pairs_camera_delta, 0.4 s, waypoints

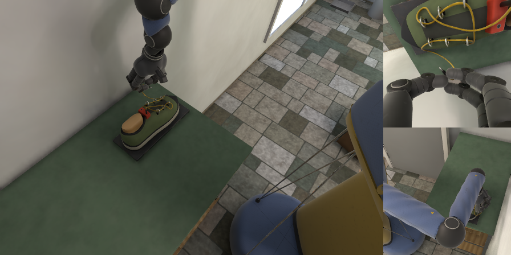R -172 -160 883, -30 36 88, -81 39 -43, 0, tips 0 -9 158, 15 7 159, -15 5 159. Base. Camera 792, 5 -54 -84

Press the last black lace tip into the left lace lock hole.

position x=-15 y=+39 z=-50 rotation rx=-1.4 ry=+0.7 rz=+24.4 grip=+1 thumb thumb_x=+0 thumb_y=+1 thumb_z=-1 index index_x=+0 index_y=-2 index_z=-1 middle middle_x=+0 middle_y=+0 middle_z=+0 | base forward=+0 left=+0 turn_left=+0.0
